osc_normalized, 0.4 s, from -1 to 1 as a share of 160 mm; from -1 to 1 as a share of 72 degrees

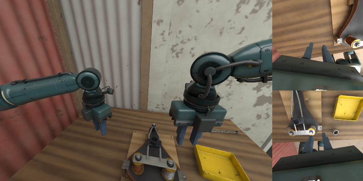R 341 -93 222, 1 0 -100, 18 -98 0, 30. L 373 205 174, 0 -1 -100, -45 -89 1, 31. Base. Camera 120 17 465, 90 17 -40, 18 -98 0

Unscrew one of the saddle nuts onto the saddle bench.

[-0.040, 0.156, -0.230, 0.011, 0.003, -0.607, 0.46, 0.000, 0.000, 0.000, 0.000, 0.000, 0.000, 0.44, 0.000, 0.000, 0.000]
